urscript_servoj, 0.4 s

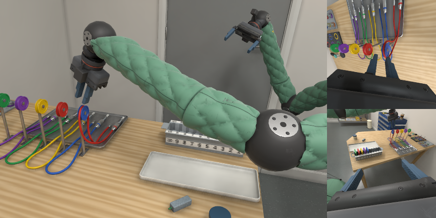R joints 9 46 42 126 -78 95 -41, 540 -525 320, 59 68 -44, 81 -49 33, 110. L joints 84 4 -61 48 -121 83 -82, 1101 -58 222, 37 -16 -91, -79 46 -40, 22. Torso joints 603. Camera 819 685 549, 3 -90 -43, -100 -5 4
servoj([0.1645, 0.8047, 0.7350, 2.1928, -1.3605, 1.6510, -0.7111]) # right
rq_move(0) # right
servoj([1.4670, 0.0773, -1.0584, 0.8323, -2.1081, 1.4446, -1.4359]) # left
rq_move(203) # left
set_torso([0.603])

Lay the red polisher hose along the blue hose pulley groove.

servoj([0.1653, 0.8052, 0.7330, 2.1928, -1.3614, 1.6499, -0.7103]) # right
servoj([1.5148, 0.1157, -1.0239, 0.9257, -2.0894, 1.5487, -1.3979]) # left
rq_move(110) # left
